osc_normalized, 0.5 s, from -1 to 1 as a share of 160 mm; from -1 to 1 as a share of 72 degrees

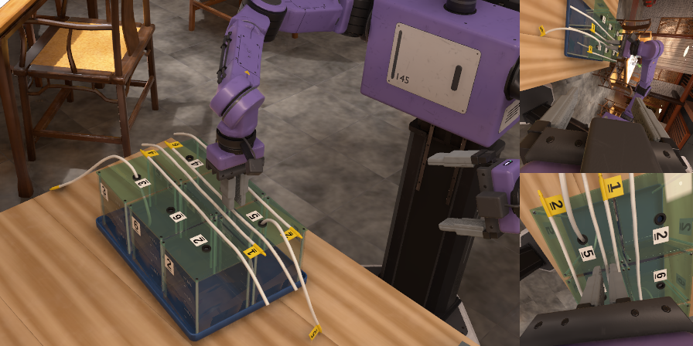R 629 -106 174, 0 0 -100, 96 -28 0, 14. L 565 261 353, -4 -90 -44, -9 -44 89, 94. Camera 1385 564 966, -63 -51 -59, -66 75 5

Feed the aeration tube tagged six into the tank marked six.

[-0.001, 0.003, -0.066, 0.000, 0.000, 0.000, 0.70, 0.000, 0.000, 0.000, 0.000, 0.000, 0.000, -1.00]
